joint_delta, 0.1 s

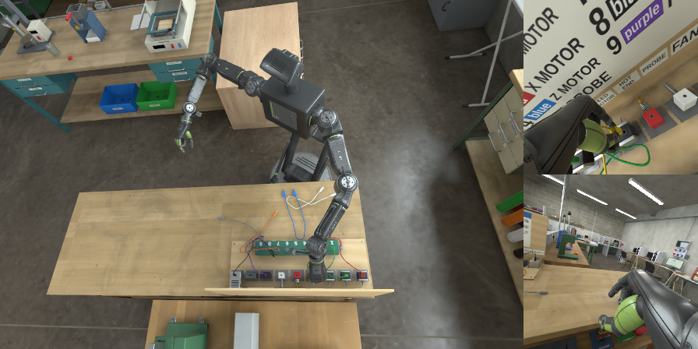R joints 34 95 -47 107 140 -11 -27, 497 -385 226, 41 45 -79, 89 0 46, 22, tips 15 21 124, 15 72 126, 6 43 74, -10 40 66, -21 39 59. L joints 77 49 -77 47 61 -60 41, 629 527 104, -6 -4 -100, -79 -61 7, 0, tips 15 -36 124, 16 -57 126, 7 -45 62, -11 -43 56, -22 -42 51. Torso joints 468. Base. Camera 772 593 1492, -27 -37 -89, -60 78 -15

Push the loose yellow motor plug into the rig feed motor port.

R500500500500500500500499t500499500i500501499m500500500r500500500l500500500 L494504501506499515490500t504471487i506530485m500500500r500500500l500500500 B500500500
